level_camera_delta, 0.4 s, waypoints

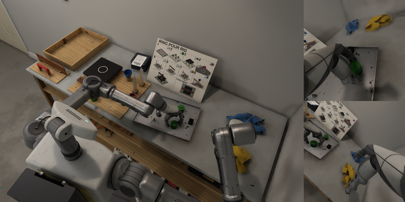R 336 878 517, 0 100 0, 35 0 94, 104, tips 9 -10 133, 26 112 135, 7 113 135, -11 43 72. L 126 1110 746, 7 97 -21, -96 2 -26, 53, tips 13 -16 134, 25 -85 136, 6 -85 135, -11 -45 66. Base. Camera 2002, 0 77 64, 100 0 0

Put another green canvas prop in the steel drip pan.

R500500500t500500500i500500500r500500500 L498481501500499500499t500500500i500500500m500499500r500502505 B500500500
